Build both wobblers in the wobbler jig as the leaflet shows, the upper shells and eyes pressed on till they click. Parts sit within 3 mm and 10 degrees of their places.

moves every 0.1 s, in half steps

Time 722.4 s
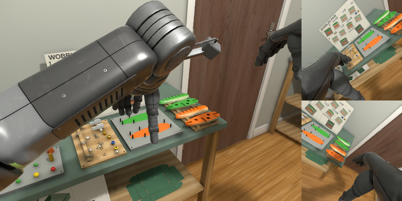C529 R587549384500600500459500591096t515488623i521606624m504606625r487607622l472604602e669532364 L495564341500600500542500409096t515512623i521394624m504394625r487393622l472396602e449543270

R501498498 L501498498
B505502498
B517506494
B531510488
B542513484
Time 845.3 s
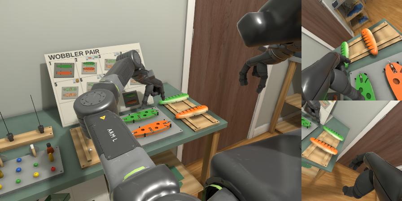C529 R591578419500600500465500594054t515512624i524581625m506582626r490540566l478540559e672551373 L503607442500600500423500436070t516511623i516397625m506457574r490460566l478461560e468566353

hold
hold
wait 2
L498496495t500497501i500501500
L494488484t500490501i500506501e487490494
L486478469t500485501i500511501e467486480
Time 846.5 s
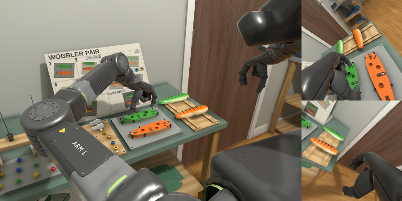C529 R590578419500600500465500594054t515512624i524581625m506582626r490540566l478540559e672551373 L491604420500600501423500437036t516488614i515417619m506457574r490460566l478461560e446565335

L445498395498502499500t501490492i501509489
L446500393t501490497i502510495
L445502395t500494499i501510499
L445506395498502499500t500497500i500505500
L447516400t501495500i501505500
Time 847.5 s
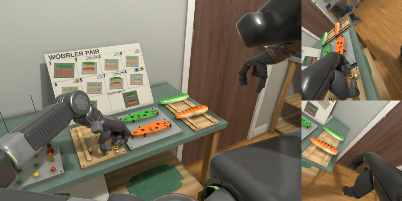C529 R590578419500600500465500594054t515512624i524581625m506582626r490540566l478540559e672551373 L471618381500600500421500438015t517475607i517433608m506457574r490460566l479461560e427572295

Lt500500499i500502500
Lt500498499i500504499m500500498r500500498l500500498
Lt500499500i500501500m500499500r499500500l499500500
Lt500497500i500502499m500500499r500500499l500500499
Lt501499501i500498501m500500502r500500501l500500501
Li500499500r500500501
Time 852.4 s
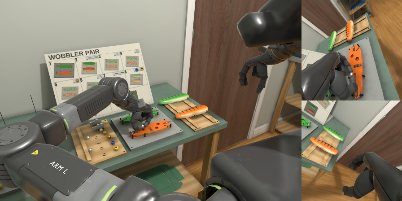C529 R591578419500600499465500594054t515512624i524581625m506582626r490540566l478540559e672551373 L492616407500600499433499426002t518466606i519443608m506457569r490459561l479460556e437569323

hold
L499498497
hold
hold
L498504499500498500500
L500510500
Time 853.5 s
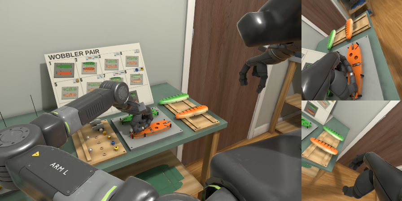C529 R591578419500600500465500594054t515512624i524581625m506582626r490540566l478540559e672551373 L492619408500600500433500425002t518466606i519443608m506457569r490459561l479460556e437571323

hold
Li500501500
Lt500499500i500501500
Lt500501500i500499500
Lt500502500i500498500
Lt500503500i500497500
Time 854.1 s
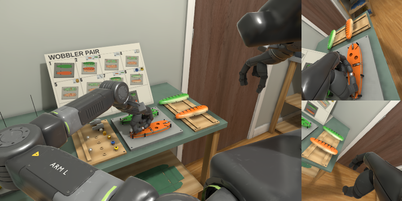C529 R591578419500600500465500594054t515512624i524581625m506582626r490540566l478540559e672551373 L491619408500600500433500425004t518468606i519441608m506457569r490459561l479460556e437571323

Lt500504500i500497500
Lt500502500i500497500
hold
Lt500499500
hold
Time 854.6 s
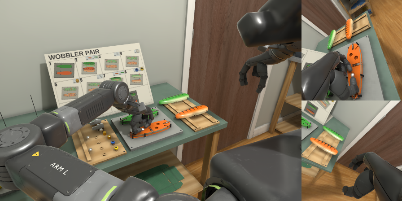C529 R591578419500600500465500594054t515512624i524581625m506582626r490540566l478540559e672551373 L491619408500600500433500425008t518470606i519438608m506457569r490459561l479460556e437571323

hold
hold
hold
hold
hold
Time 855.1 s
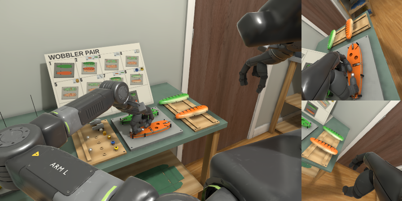C529 R591578419500600500465500594054t515512624i524581625m506582626r490540566l478540559e672551373 L492619408500600500433500425008t518470606i519438608m506457569r490459561l479460556e437571323

hold
hold
hold
hold
hold
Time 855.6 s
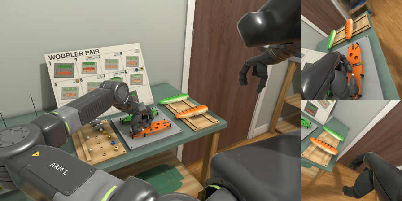C529 R591578419500600500465500594054t515512624i524581625m506582626r490540566l478540559e672551373 L492619408500600500433500425008t518470606i519438608m506457569r490459561l479460556e437571323

hold
hold
hold
hold
hold
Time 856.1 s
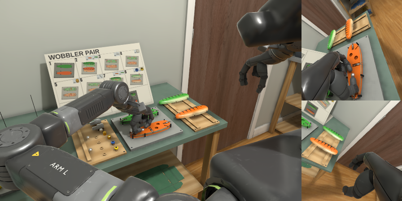C529 R591578419500600500465500594054t515512624i524581625m506582626r490540566l478540559e672551373 L492619408500600500433500425008t518470606i519438608m506457569r490459561l479460556e437571323

L497482497500496500500t500501500i499498500
L491468496500490500500t500503500i499496500m500500503r500500502l500500502
L464462492501476498500m500500504
L433468487500460500500m500500504
L409478482500450500500m500499503r500500502l500500502e473480443
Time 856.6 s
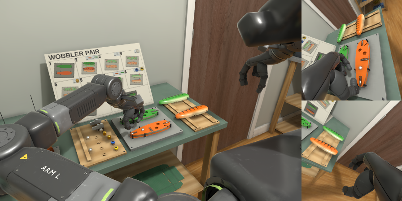C529 R591578419500600500465500594054t515512624i524581625m506582626r490540566l478540559e672551373 L484613406500600500447500415012t518473606i518434608m506457572r490459563l479460557e434567318

L401490480500446500500r500500502e476484443
L397498479500444500500e478490443
L399500480500444500500r500501501l500501501
L397502481500444500500r500501501
L398502481500446500500
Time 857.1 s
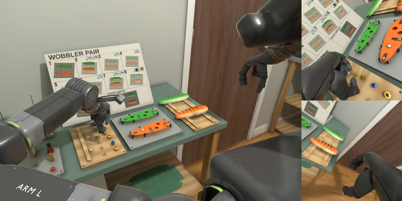C529 R590578419500600500465500594054t515512624i524581625m506582626r490540566l478540559e672552373 L455612401501600500499500400013t518473606i518434608m506456574r490460566l478461559e429565303

L407512481499448502500
L423522484499452502500
L452530489499466502500e499502493
L480530495500480500500
L496516498502490501500
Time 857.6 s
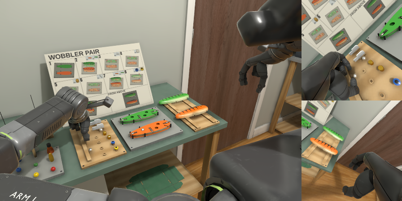C529 R590578419500600500465500594054t515512624i524581625m506582626r490540566l478540559e672551373 L441619399501600500531500405013t518473606i518434608m506456574r490460566l478461559e428566299

L501506498
hold
hold
L501508498
L501516498
L501520498
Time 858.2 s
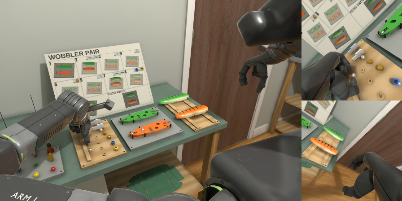C529 R590578419500600500465500594054t515512624i524581625m506582626r490540566l478540559e672551373 L441621399500600500531500405013t518473606i518434608m506456574r490460566l478461559e428568299

L501514498
L501506498
L501500498
hold
hold
Lt499495500i500505500
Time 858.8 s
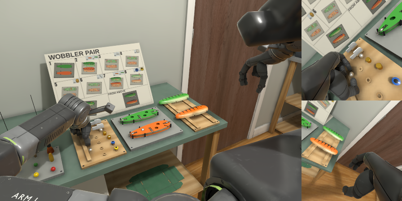C529 R590578419500600500465500594054t515512624i524581625m506582626r490540566l478540559e672551373 L441623399500600500531500405013t518473606i518434608m506456574r490460566l478461559e428568299

hold
Li500505500
Li501506500
Lt500498500i501506500
Li501506500
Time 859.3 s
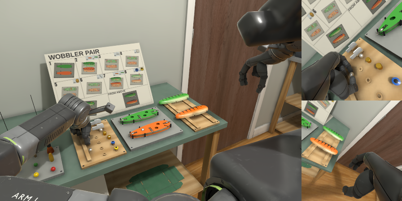C529 R590578419500600500465500594054t515512624i524581625m506582626r490540566l478540559e672551373 L441623399500600500531500405004t517468607i519442609m506456574r490460566l478461559e428568299

Li500501500
Lt500499498i500502498m500500499r500500499l501500499
Lm500500497r500500498l501499498
Lt500497498i500504498r500500497l501500497
Lm500500497r500500497
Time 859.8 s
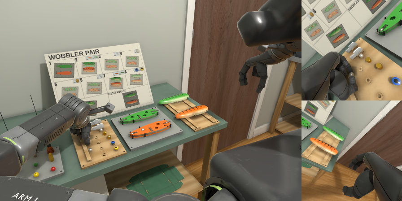C529 R590578419500600500465500594054t515512624i524581625m506582626r490540566l478540559e672551373 L441623399500600500531500405003t517467606i518443608m506456571r490460563l479461557e428568299

Lt501498500m500500497l500500498
Lr500499498
L501496498
L501484498
L502470501500502500500
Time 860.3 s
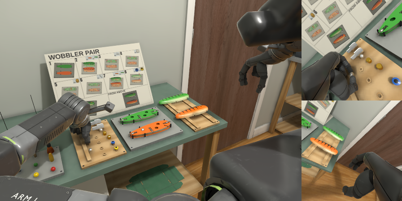C529 R590578419500600500465500594054t515512624i524581625m506582626r490540566l478540559e672551373 L441622399500600500531500405003t518467607i518443608m506456569r490459561l479460556e428568299

L513450510500512500500
L527438522500524500500
L552448540500532500500
L573470556500536500500e521484565
L584488566500540500500
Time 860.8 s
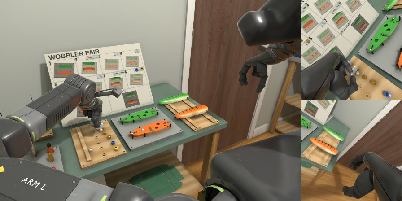C529 R590578419500600500465500594054t515512624i524581625m506582626r490540566l478540559e672551373 L453611409500600500507500400003t518467607i518443608m506456569r490459561l479460556e430564307

L585494568500540500500
L583498567500538500500
L582500565502538501500
L580508561502536501500
L571516555501532498500e546512568
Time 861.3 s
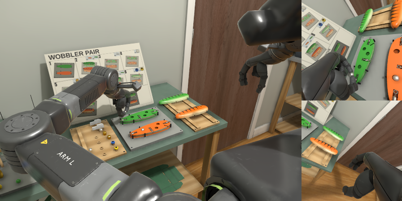C529 R590578419500600500465500594054t515512624i524581625m506582626r490540566l478540559e672551373 L473611425500600499475499403003t518467607i518443608m506456569r490459561l479460556e441566328

L548524535501524498500
L521528516502516501500t499499499l500499499
L505518503
hold
L499498497501500498500
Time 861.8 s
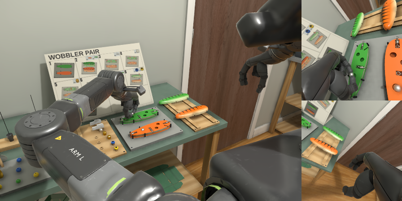C529 R591578419500600500465500594054t515512624i524581625m506582626r490540566l478540559e672551373 L480617430500600500463499407003t518467606i518443608m506456569r490459561l479460555e445569334

hold
hold
L499504497
L499508497
L499510497
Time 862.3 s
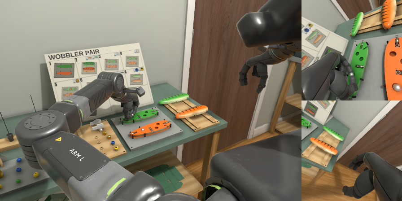C529 R591578419500600500465500594054t515512624i524581625m506582626r490540566l478540559e672551373 L479618430500600500463500407003t517467606i518443608m506456569r490459561l479460555e445570334

L498506499
hold
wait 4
L500500496
hold
hold
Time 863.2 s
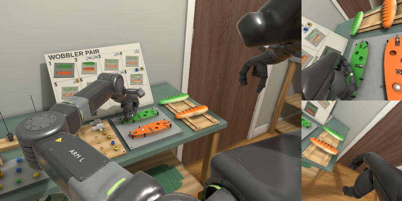C529 R591578419500600500465500594054t515512624i524581625m506582626r490540566l478540559e672551373 L479619430500600500463500407002t517467606i518443608m506456569r490459561l479460555e445570334

hold
Li500502499
Lt500500501i500501500
Lt500501500i500499500
L499500497t500502500i500498500
Lt500503500i500497500
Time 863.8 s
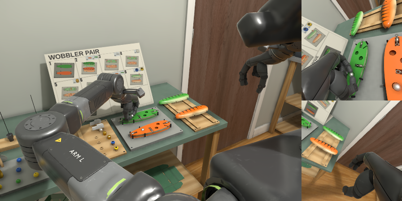C529 R591578419500600500465500594054t515512624i524581625m506582626r490540566l478540559e672551373 L479619430500600500463500407004t517468607i518442608m506456569r490459561l479460555e445570334

Lt500503500i499496500
Lt500504500i499495501
Lt500504500
Li499497501
Lt500501500
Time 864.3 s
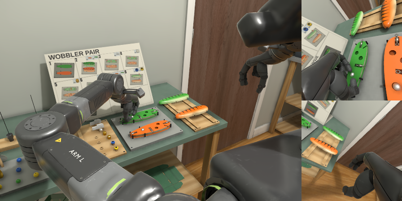C529 R591578419500600500465500594054t515512624i524581625m506582626r490540566l478540559e672551373 L479619430500600500463500407011t517473606i518438607m506456569r490459561l479460555e445570334

Lt500498500i499498501
Lt500499500m500500506r500501505l500501505
Lt500498499i500501499m500500504r500500503l500501503
L499496497t500498499m500500502l500500501
L497482497500498500500t500499500i500500499l501500500
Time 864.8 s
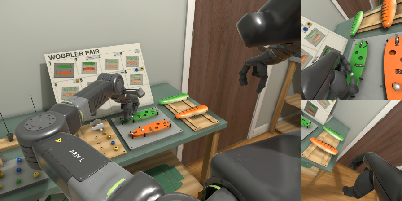C529 R591578419500600500465500594054t515512624i524581625m506582626r490540566l478540559e672551373 L479619430500600499463500407009t518471606i518438607m506456573r490459564l478460558e445570334

L493466490502492501500t500501500i500498500m500500501r500500501l501500501
L479460468502482501500t500502501i500496501m500500502r500500502l500500502
L464466444500472500500l500500502
L454478428500464500500m500500501l500501501e458476434
L450490422500462500500i499499500e458480425
